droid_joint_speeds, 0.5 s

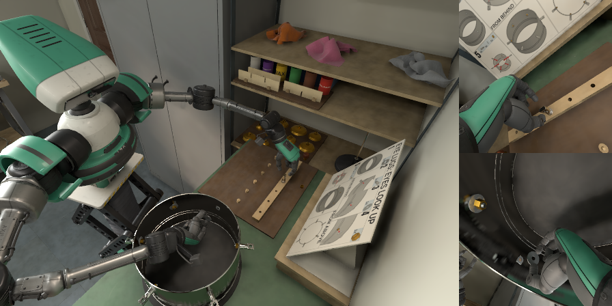R joints 93 67 -108 115 126 -33 121, 446 -73 119, 19 98 -1, 3 -2 -100, 11, tips 17 28 107, 18 64 108, 6 44 67, -10 42 60, -22 40 54. L joints 75 41 -68 67 71 -59 5, 658 237 95, -1 0 -100, -94 33 1, 17, tips 15 -25 125, 16 -69 125, 7 -44 74, -10 -40 66, -21 -39 60. Torso joints 345. Base. Camera 659 -493 833, -23 70 -68, 95 31 0

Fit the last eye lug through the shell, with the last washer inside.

[0.00, -0.05, -0.04, 0.05, -0.09, 0.11, 0.13, 0.92, 0.000, 0.000, 0.000, 0.000, 0.000, 0.000, 0.000, 0.000, 0.000, 0.000, 0.000, 0.000, 0.000, 0.000, 0.000, 0.00, 0.00, 0.00, 0.00, 0.00, 0.00, 0.00, 0.83, 0.000, 0.000, 0.000, 0.000, 0.000, 0.000, 0.000, 0.000, 0.000, 0.000, 0.000, 0.000, 0.000, 0.000, 0.000, 0.000, 0.000, 0.000, 0.000]
